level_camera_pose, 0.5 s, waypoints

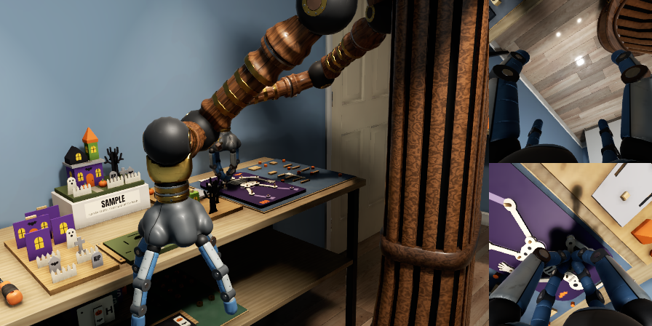R -96 493 1668, 0 100 0, -61 0 79, 7, tips 0 -13 178, 14 2 178, 2 14 178, -13 -3 178. L -136 432 729, 0 100 0, 53 0 85, 195, tips 0 110 179, 110 0 179, 0 -110 179, -110 0 179. Base. Camera 559, -1 26 97, 100 4 0
R476623667500600500439500579007t500500500i500500500m500500500r500500500 L466608432500600500553500585195t500500500i500500500m500500500r500500500 B500500500

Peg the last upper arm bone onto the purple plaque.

R476624667500600500440500580000t500506497i490498494m498489494r510503494
